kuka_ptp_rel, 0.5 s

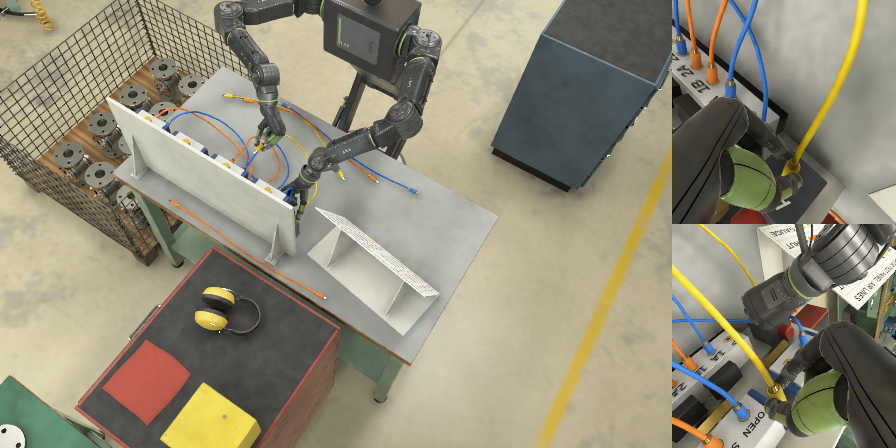R joints 99 28 -89 92 78 -60 -43, 588 -49 1088, 66 -24 -71, -3 94 -34, 4, tips 15 33 125, 16 58 126, 7 45 62, -10 43 56, -22 42 50. L joints 95 20 -125 76 67 -31 -35, 648 113 889, 69 38 -61, -3 87 50, 2, tips 15 -34 125, 16 -57 126, 6 -45 63, -10 -43 56, -22 -42 50. Torso joints 444. Base. Camera 1390 687 2550, -42 -23 -88, -54 84 3

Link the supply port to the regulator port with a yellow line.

R: PTP_REL {A1 -0.07, A2 -0.09, A3 -0.01, A4 -0.27, A5 0.08, A6 0.06, A7 -0.20}
R: GRIP(0.0)
L: PTP_REL {A1 -0.89, A2 -1.41, A3 0.37, A4 -4.47, A5 4.83, A6 0.87, A7 -5.45}
L: GRIP(0.0)
L: SET_thumb({thumb_x 0.8, thumb_y -3.0, thumb_z -1.9})
L: SET_index({index_x 0.9, index_y 3.2, index_z -3.1})
